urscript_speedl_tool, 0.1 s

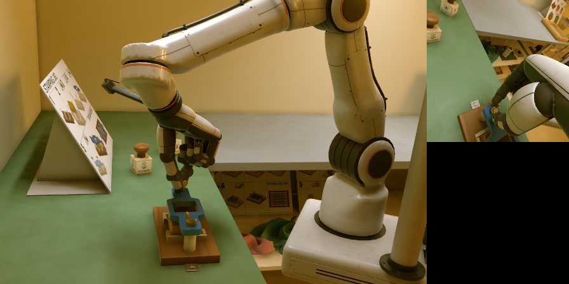R -48 376 903, -1 100 2, 60 -1 80, 2, tips 8 49 175, 24 83 178, 9 62 91, -14 58 81, -31 59 73. Base. Camera 467, 2 30 95, 100 -7 0

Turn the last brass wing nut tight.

speedl(in_tool([-0.004, 0.000, 0.004, -0.02, 0.01, 0.44]), a=5)
rq_move(255)
set_thumb([0.000, 0.000, 0.000])
set_index([0.000, 0.000, 0.000])
set_middle([0.000, 0.000, 0.000])
set_ring([0.000, 0.000, 0.000])
set_little([0.000, 0.000, 0.000])
set_base([0.000, 0.000, 0.00])
